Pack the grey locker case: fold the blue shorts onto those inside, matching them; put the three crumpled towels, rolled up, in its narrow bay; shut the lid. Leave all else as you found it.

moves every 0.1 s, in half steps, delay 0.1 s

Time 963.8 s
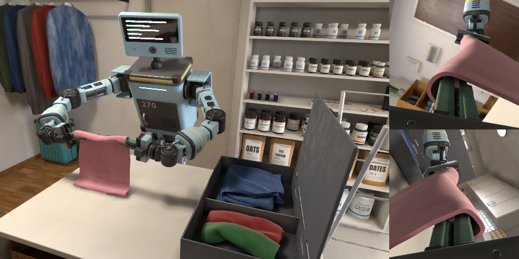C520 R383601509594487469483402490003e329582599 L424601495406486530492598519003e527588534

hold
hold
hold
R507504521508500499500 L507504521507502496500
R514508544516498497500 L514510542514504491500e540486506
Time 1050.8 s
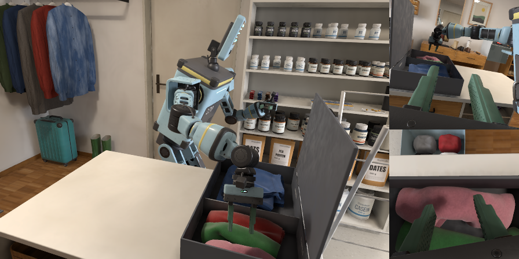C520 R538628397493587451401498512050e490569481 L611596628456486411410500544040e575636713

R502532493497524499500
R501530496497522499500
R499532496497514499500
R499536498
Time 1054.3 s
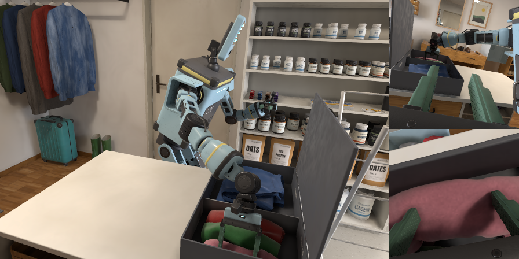C520 R537649397484586451405500531094e500579482 L611596628456486411410500544040e575636713

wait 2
R500484500
R501468502500502500500
R501460504
R502458508
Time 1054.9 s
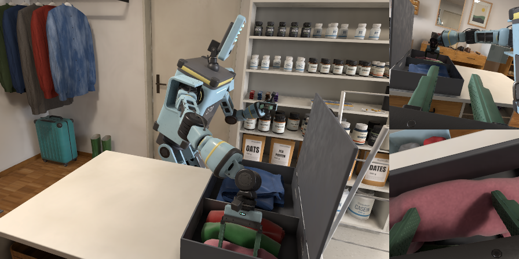C520 R537646397484586451405500532094e499577482 L611596628456486411410500544040e576636713

R501456510
R504454513
R505452515504500499500
R505452515508500498503
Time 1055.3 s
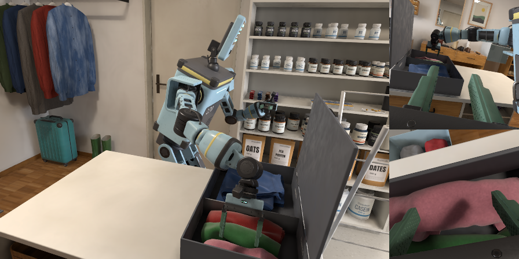C520 R537636399484586451405500532094e494573481 L611596628456486411410500544040e576636713

R506452517510500497500
R508454518508500498500e493478498
R506460519508500498500e495478497
R506462519508500498503
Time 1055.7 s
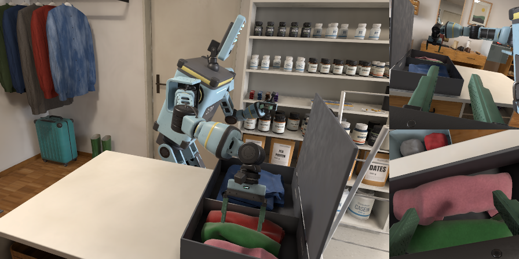C520 R539625403485589456405500532097e491568481 L611596628456486411410500544040e575636713

R506464519508500498500
R506468517506500498500
R504482511
hold
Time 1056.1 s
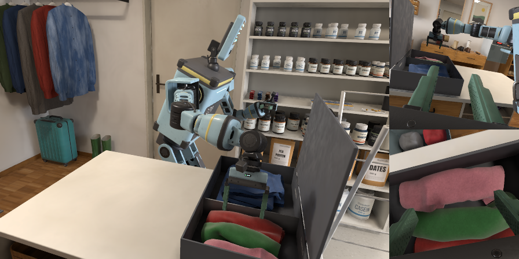C520 R540617407487591461405500532100e489565481 L611596628456486411410500544040e575636713

hold
hold
R490494514504500499497 L510492480502498499500
R481486525508500498495 L522482459
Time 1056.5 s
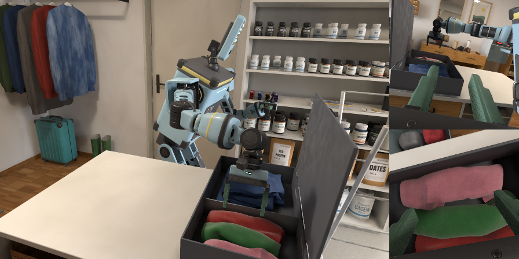C520 R540617408487591461405500532100e489565481 L611595628457486411410500544040e575636713

R476484529508502498500 L526478450502496499500
R477486533508502498500 L526480450502496499500
R476484535508500498500 L526480450502496499500
R476484535508500498495 L526478445502496499503
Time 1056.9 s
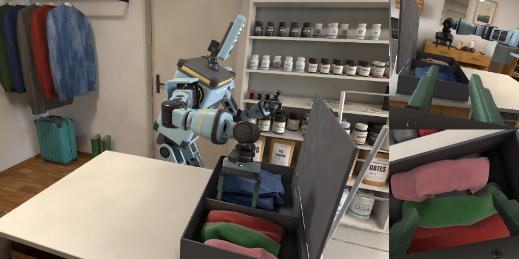C520 R535613415489593466405500532095e481565481 L617591617458487410409500542040e584635707

R475484538508500498500 L526478443502496499500
R473484538510500497500 L525480441502494499500
R471484541510500497500 L524478439504494499500
R470484544510500499495 L524478437504494499500
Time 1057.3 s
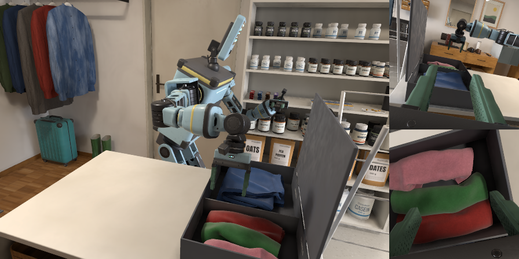C520 R529609423491596472405501532090e472565483 L622586604461489408408500539043e592632698

R469482546510500499500 L522478434502494499500
R469482548510500497496 L522478432502494499500
R468482549510500497500 L519476431504494499500
R466484551511500496497 L519478431504494499503
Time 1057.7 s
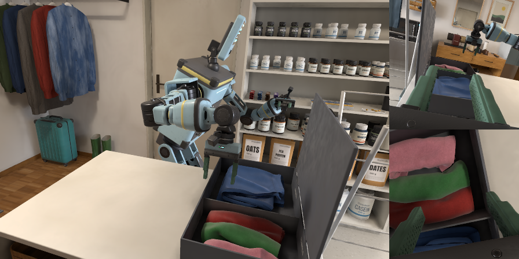C520 R522606433493597478405500532081e462565486 L627581589464491407407500536043e600628687

R466484551510502497500 L517478429
R466484551510502499495 L514478428502496499500
R465484554510500499500 L512480427504498501500e520474439
R463484554508500498495 L512480427504498501500
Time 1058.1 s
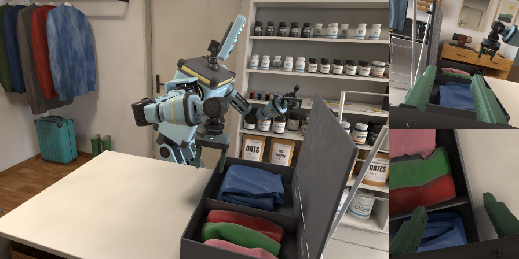C520 R515602445495599485405500532073e453567490 L630576573467493406406500533046e606622676

R465484554508500498500e461514521 L510480427504498501500
R467486553508500498496e465516522 L509482430503498503500
R467488553508500498500e463506527 L507482430503498503500
R467488553508500498496e463496527 L507484430503498501503
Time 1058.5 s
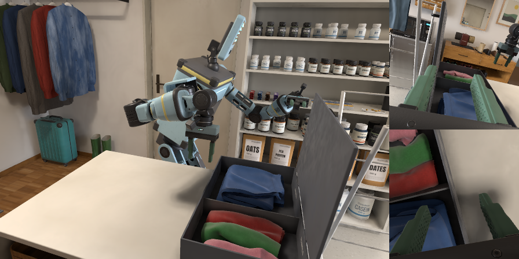C520 R507598457497599490405500532064e444569495 L632572557467496406406497533046e610615662

R466486551506500500500e461486530 L503484434504498501500
R468486550506500500497e460478532 L502484434
R470490550508500499500e461478534 L502488436503498501500
R471488547506500498496e466484532 L501486439503500501500
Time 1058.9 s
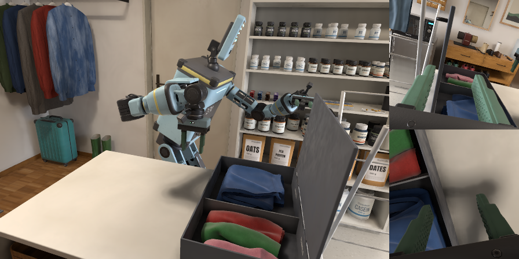C520 R500596468498600495405500532057e435567502 L633569543468498405405496532049e611608651

R473488547506500498500e465484535 L500488441
R473490547506500498497e464476539 L498488442503498501500
R473492545506500498500e467476540 L498490442
R474490542506500498500e469478540 L497488446503498501500
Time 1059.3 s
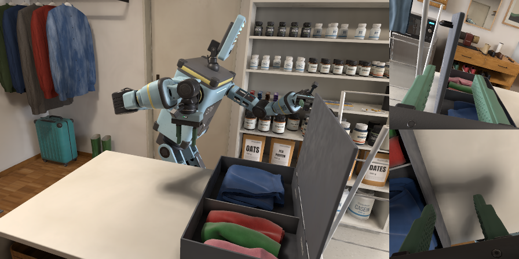C520 R494594478499600498405500532050e428562510 L632566529468499405406494532049e610600640

R485494524 L498494469
R496500508 L499498492
hold
hold
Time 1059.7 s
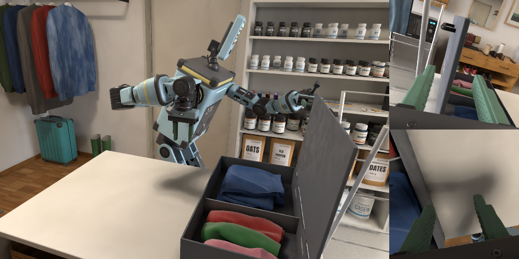C520 R491593483500600500405500532050e424560515 L632565524468500405405494532049e609594634

L492500490500500500497
L484500478500500500496
L482500472502500499497
L484500470
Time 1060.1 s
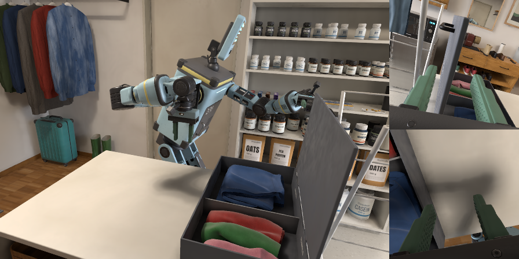C520 R491593483500600501405500532050e424560515 L630565521468500405405494532043e608594633

L485500467499500498497
L484500463
L486500465500500500497
L489500466
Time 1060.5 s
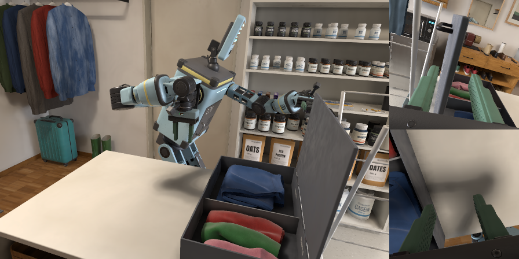C520 R491593483500600501405500532050e424560515 L626565513468500405405494532037e606591627

L492500469500498500497
L493500473
L497500484500500500497
hold
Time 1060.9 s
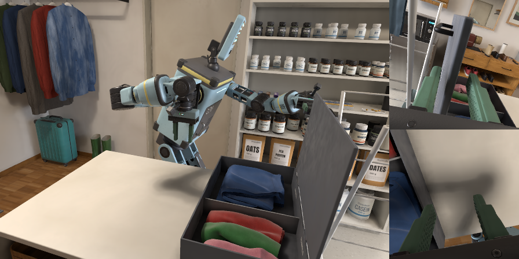C520 R491593483500600501405500532050e424560515 L624565507468500405405494532031e603586622

L500500500
L500500500500500500497
L500500500
L500500500500500500497
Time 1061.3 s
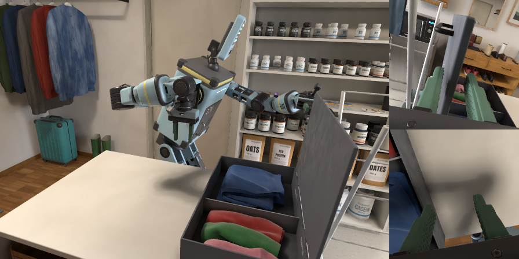C520 R491593483500600501405500532050e424560515 L624565507468500405405494532028e602585622

hold
L500500500500500500497
hold
L500500500500500500497
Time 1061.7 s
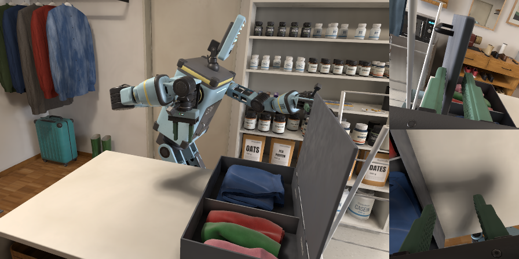C520 R491593483500600501405500532050e424560515 L624565507468500405405494532022e602585622

hold
L500500500500500500497
hold
hold
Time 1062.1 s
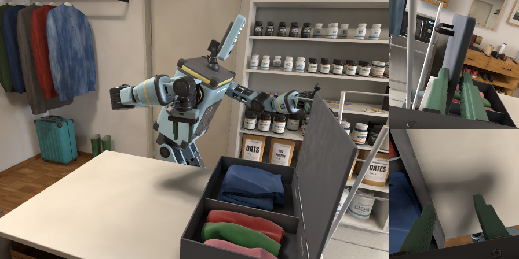C520 R491593483500600501405500532050e424560515 L624565507468500405405494532016e602585622

hold
Re499492503 L494498502499500498500
L489498504499500496500
L483500506498500494497
L479502507498500492500
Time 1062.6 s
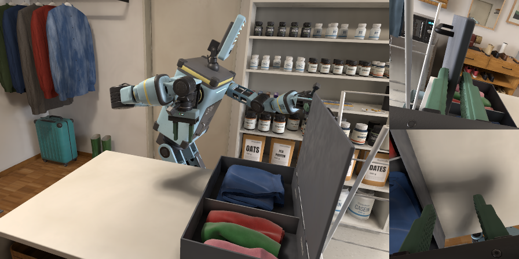C520 R491593483500600501405500532050e424559515 L623565507468500405405496532016e602586622

L475502508497500490500
L471502509496500489500
L468502511496500487500
L464504512495500485500
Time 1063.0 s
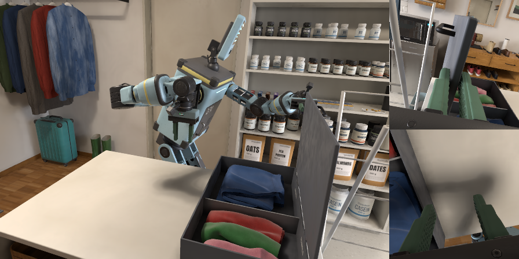C520 R491593483500600501405500532050e424559515 L617565509469500405405505531013e603592625

L460506513494502483500
L454508515494502481500
L452510516494500481500e493538517
L449512517493500479500
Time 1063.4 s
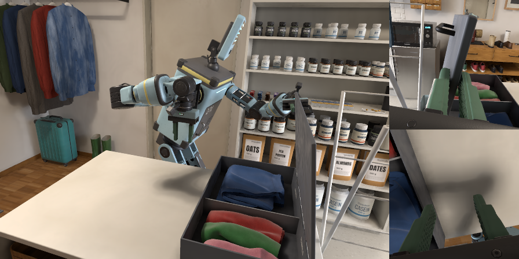C520 R491593483500600501405500532050e424559515 L608566512469500405407519531013e603599629

L446516516493502477500
L447520517493502477500
L449524517493500477500
L451524516493500477500
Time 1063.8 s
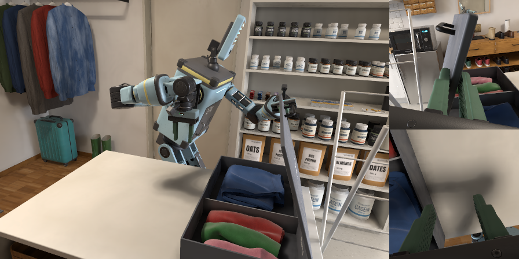C520 R491593483500600501405500532050e424559515 L597570516469500405412536529013e601607633

L451526516493502477500
L450530514493502477500
L451534516492500475500
L454534515492500475500
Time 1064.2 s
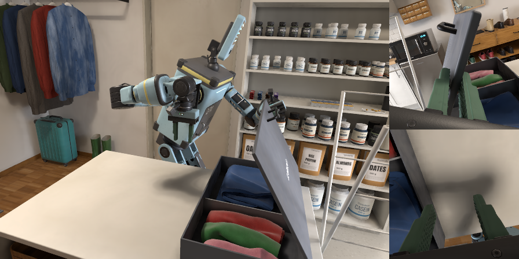C520 R491593483500600501405500532050e424559515 L586576519468500405420553527013e599614638

L456536514493500477500
L458538514493500477500
L458542514492500475500
L462542512492500475500
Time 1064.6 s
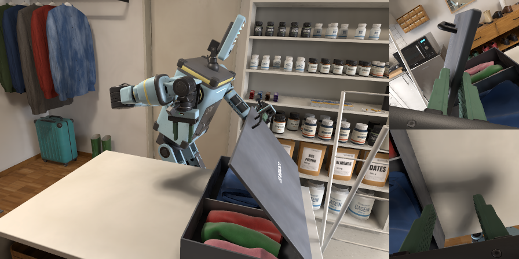C520 R491593483500600501405500532050e424559515 L576584523469500405431569523013e597620642

L464544512494500477500
R503498501e499490503 L468546511493500479500
R512494511e506480498 L470546510493500479500
R524492522501500502497e512472492 L473544509493500479500
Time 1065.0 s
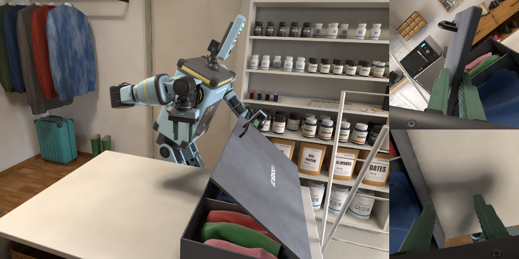C520 R492592483500600501405500532050e424558515 L568594525469500405444581518013e594625647

R532492525501500504500e515464489 L477544507493500479500
R535490524e518464486 L479544507494500481500
R537490524501500502500e522468482 L481542506494500481500
R539492523501500502500e527472479 L484540508494500483500
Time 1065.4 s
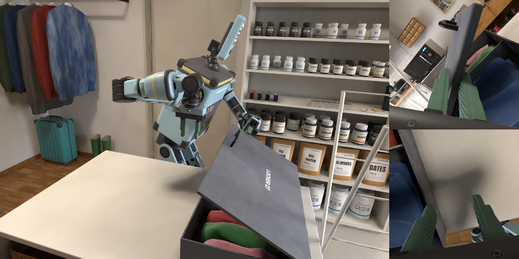C520 R499590488498600501405498532047e427551513 L563603527469500405457589514013e592629651

R541496522501500504500 L487540506495500485500
R542496520501500504497 L489534504495500485500
R545496517e540500462 L492530502498500486500
R547500514501500502500e543492465 L492528502498500488500
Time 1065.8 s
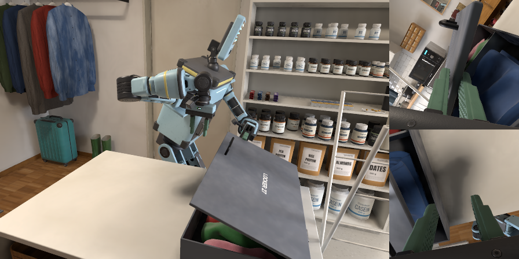C520 R508589493495600502405495532044e434548506 L560612528469500405469594510013e592630654

R550502511501500502500e547492464 L494524502496500489500
R551502508501500502500e553500462 L496520501498500492500
R551502507501500502500e554514459 L498514501498500494500
R551502507501498502497e560526457 L498514501498500494500
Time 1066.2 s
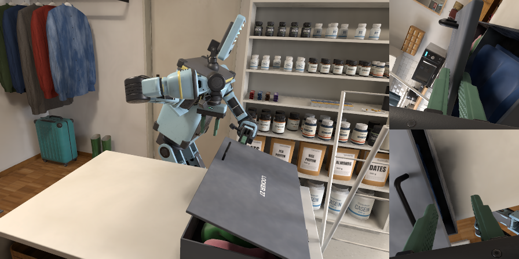C520 R518589496493600502406493532044e444547498 L558617529469500405476597508013e592631655

R547502503e560538459 L500506500
R542506501501500502500e571582454 L500506500499500498500
R529504499
hold
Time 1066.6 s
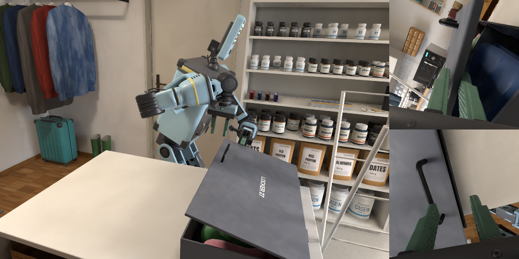C520 R528590496492600503406491532041e458558488 L558618529468500405479597507013e592630655

hold
R498500501
hold
L499498503
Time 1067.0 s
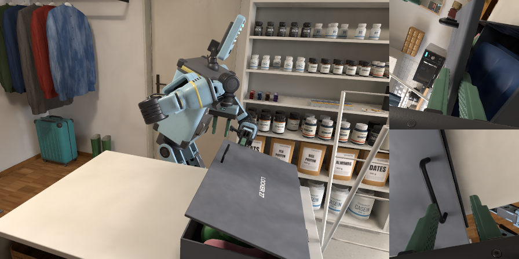C520 R528590496492600503406491532041e461563486 L558619529469500405479597507014e592630655

hold
Re500502500
Re500502500
R500500500e502500499
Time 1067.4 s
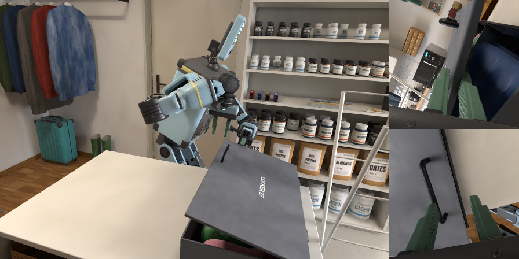C520 R528590496492600503406491532041e461563486 L558619529469500405479597507013e592631655

R508502499502502499500e509512495 L500498500
R521506499e523512493 Le500498500
R527508499e528506489
R537504496501500502500e540500487 Le500502500
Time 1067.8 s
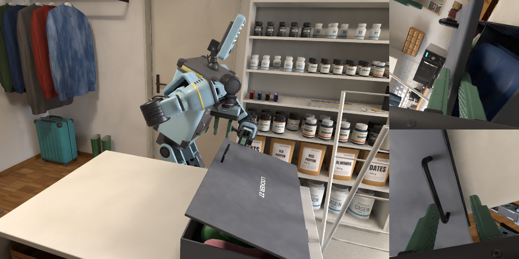C520 R530592496491600504406491532041e463565486 L558619529468500405478597507013e592630655

R549506495e551498483
R544508494
R530502494
hold
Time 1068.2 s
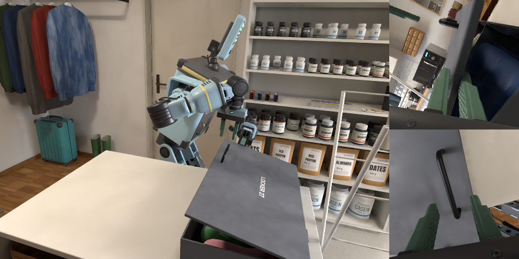C520 R538592495490599504406490532041e470565484 L558619529468500405479597507013e592631655

hold
hold
hold
R500512500500498500497
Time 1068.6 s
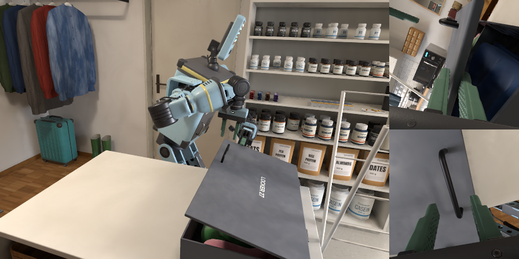C520 R538592495490599504406490532041e471565483 L558619529468500405479597507013e592631655

R500524500
R498530501
R498532501500500500496
R499536503
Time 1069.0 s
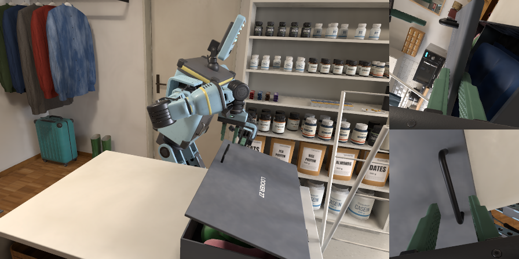C520 R538597495490599504406490532034e469565484 L558619529468500405479597507013e592631655

R499538503
R498536501
R498534501500500500496
R498532501
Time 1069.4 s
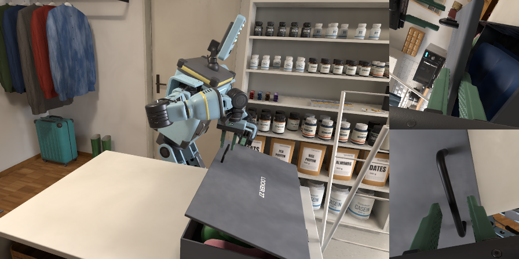C520 R537606495490599504406489532030e467566484 L558619529468500405479597507013e592631655

R498526501
R500514500
hold
hold
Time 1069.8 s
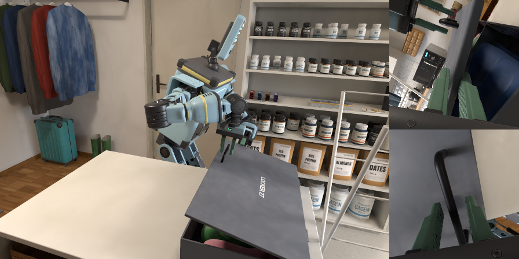C520 R537610495490599504406489532030e466567485 L558619529468500405479597507013e592631655

R501506502498498501496
R503512501
R500512500500500500496
R499510498
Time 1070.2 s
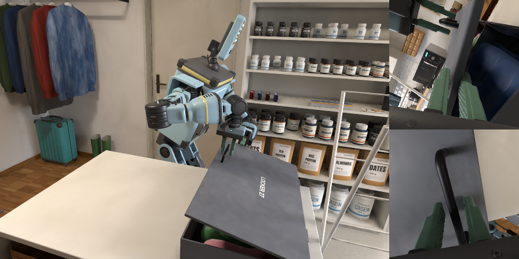C520 R537612496490599503405489531022e466567485 L558619529468500405479597507013e592631655

hold
hold
R501500502500500500495
hold
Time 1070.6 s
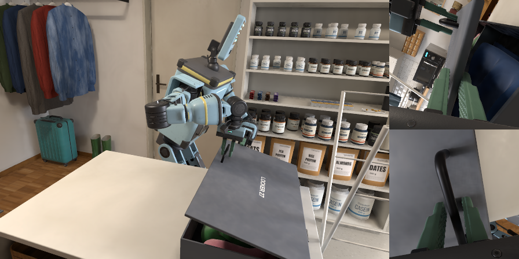C520 R537613495490599503406489531017e466567485 L558619529468500405479597507013e592631655

R500500500500500500495
hold
R500500500500500500497
hold
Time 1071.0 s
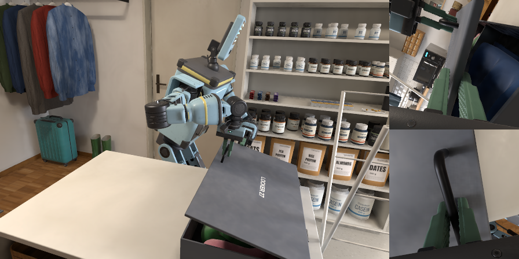C520 R537613496490599503406489531010e466567485 L558618529468500405479597507013e592631655

R502500499500500500497
hold
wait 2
L500500500500500500509
L503500501498500501517
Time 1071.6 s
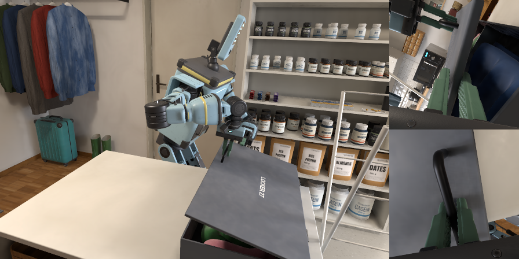C520 R537613496490599503405489531010e466567485 L558618529468500405479597507013e592631655

L504502505
L506502511
L507500521
L510500530
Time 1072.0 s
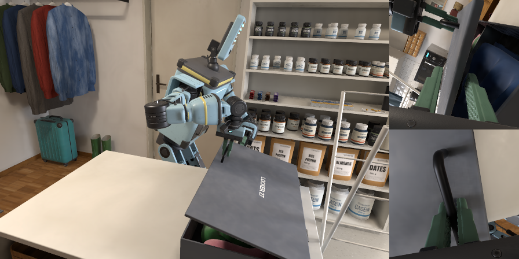C520 R537613496490599503405489531010e466567485 L559618530468499405478597506030e593631657

L512502536
L512500538500502500510
L517498539
L519496540500500500512
